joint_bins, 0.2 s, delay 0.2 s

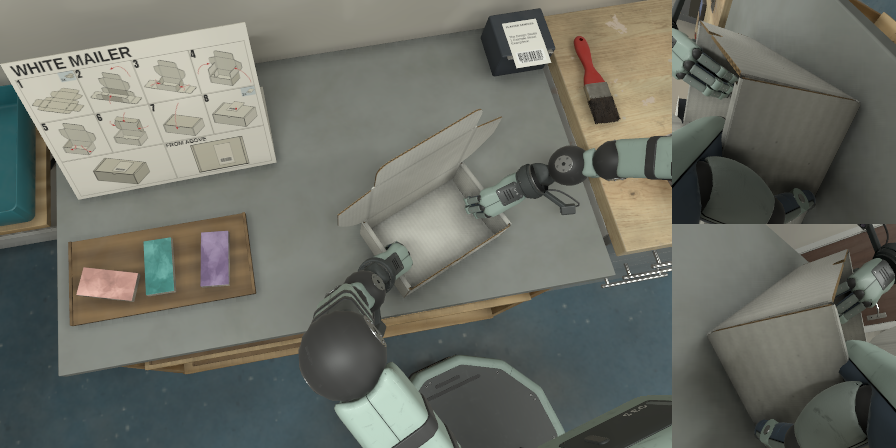R joints 106 21 17 88 -26 -17 -113, 520 -94 17, 34 15 -93, -17 98 10, 7, tips 11 28 104, 17 47 104, 3 48 103, -11 48 102. L joints 116 16 7 107 -23 5 -103, 488 130 20, 35 8 -93, -11 99 4, 3, tips 14 -30 104, 23 -46 104, 3 -46 104, -10 -46 101. Torso joints 788. Base. Camera 307 310 1006, 29 -12 -95, -40 -92 -1

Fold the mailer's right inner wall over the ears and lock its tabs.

128 128 128 128 128 128 128 28 128 127 128 128 129 128 128 130 128 128 128 128 128 128 128 128 128 128 128 0 128 128 128 128 130 127 128 128 128 128 128 128 128 128 128 128
